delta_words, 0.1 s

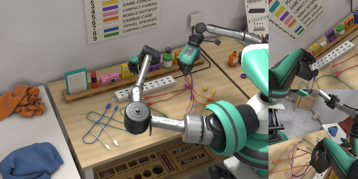R 258 1124 1347, 0 100 1, -57 1 -82, 0, tips 17 40 107, 19 52 108, 6 45 63, -10 43 56, -22 42 51. L 40 1129 1354, -1 100 0, 41 0 -91, 24, tips 15 -28 124, 21 -66 126, 4 -67 125, -12 -67 122, -28 -69 109. Base. Camera 1324, 0 67 74, 100 -1 0

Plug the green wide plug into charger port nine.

R right 12 up 38 tipaway 0t502513492i503488492m500500501r500500500l500500500 L right 0 open 1t500501500i500500500m500500500r500500500l500500500 B500500500
